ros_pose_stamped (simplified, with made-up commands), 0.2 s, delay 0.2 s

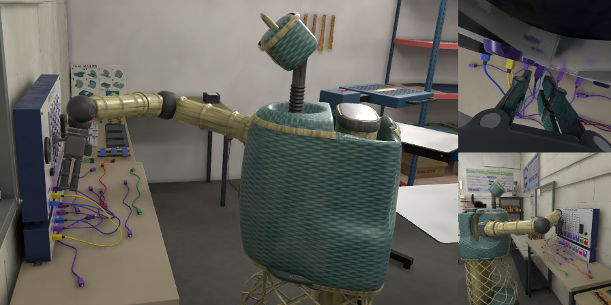R 709 145 165, 8 28 -96, 41 -88 -23, 24. Base. Camera 46 1353 694, 14 -95 -30, -99 -16 5
pose: {position: {x: 0.7093, y: 0.1453, z: 0.1647}, orientation: {x: -0.968, y: -0.204, z: -0.067, w: 0.133}}
gripper: {position: 0.0238}
base: {forward: 0.0000, left: 0.0000, turn_left: 0.000}

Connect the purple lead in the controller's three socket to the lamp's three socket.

pose: {position: {x: 0.7041, y: 0.1424, z: 0.1679}, orientation: {x: -0.968, y: -0.204, z: -0.065, w: 0.129}}
gripper: {position: 0.0187}
